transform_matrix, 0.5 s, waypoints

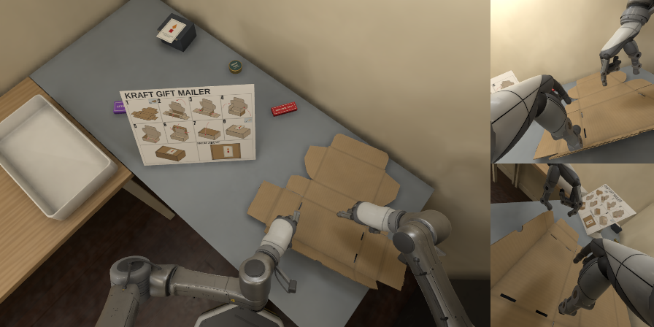R 667 -119 104, 3 0 -100, 10 99 0, 60, tips 10 -1 134, 16 104 135, 7 47 80, -11 44 71. L 563 50 125, 34 -24 -91, -94 -9 -33, 32, tips 14 -18 124, 16 -85 125, 7 -47 80, -11 -43 71. Base. Camera 394 119 1026, 32 16 -93, 42 -91 -2
right matrix: -0.995 0.100 0.026 0.667 0.100 0.995 -0.001 -0.119 -0.026 0.001 -1.000 0.104; gripper: 0.060; thumb: 0.010 -0.001 0.134; index: 0.016 0.104 0.135; middle: 0.007 0.047 0.080; ring: -0.011 0.044 0.071
left matrix: 0.008 -0.940 0.342 0.563 -0.967 -0.094 -0.235 0.050 0.253 -0.329 -0.910 0.125; gripper: 0.032; thumb: 0.014 -0.018 0.124; index: 0.016 -0.085 0.125; middle: 0.007 -0.047 0.080; ring: -0.011 -0.043 0.071
base: 0.000 0.000 0.000

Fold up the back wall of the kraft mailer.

right matrix: -0.830 0.097 0.550 0.596 0.077 0.995 -0.059 -0.086 -0.553 -0.006 -0.833 0.053; gripper: 0.061; middle: 0.007 0.047 0.081
left matrix: 0.212 -0.974 0.075 0.682 -0.751 -0.212 -0.625 0.120 0.625 0.076 -0.777 0.136; gripper: 0.060; thumb: 0.010 0.001 0.134; index: 0.016 -0.104 0.136
